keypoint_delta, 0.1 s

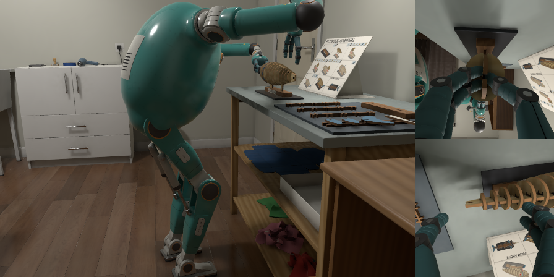R 349 36 1510, 0 98 18, -9 -18 98, 109, tips 0 -64 145, 12 62 147, -12 62 147. L 298 112 1896, 14 46 -88, 99 -1 15, 0, tips 0 9 145, 12 -9 146, -12 -9 146. Base. Camera 1017, 0 24 97, 100 1 0

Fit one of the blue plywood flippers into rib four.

R498512450487496512521504481t500507500i500489500m500489500 L500500500500500500500500500t500480490i500517491m500517491 B500500500
